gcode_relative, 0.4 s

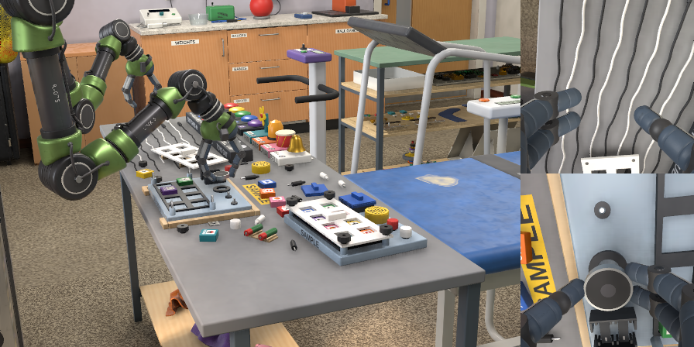R 465 -107 867, 0 0 -100, -100 -1 0, 34, tips 0 -27 145, 12 24 147, -12 25 147. L 377 546 930, 0 0 -100, 99 14 0, 46, tips 0 32 145, 12 -31 147, -12 -31 147. Base. Camera 69 -1721 1387, 28 91 -30, 95 -30 -3

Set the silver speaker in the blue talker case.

T1 G91 G1 X-0.4 Y-1.6 Z-8.2 A0.0 B0.0 C0.0 S19.0
T2 G91 G1 X0.0 Y0.0 Z0.0 A0.0 B0.0 C0.0 S45.6
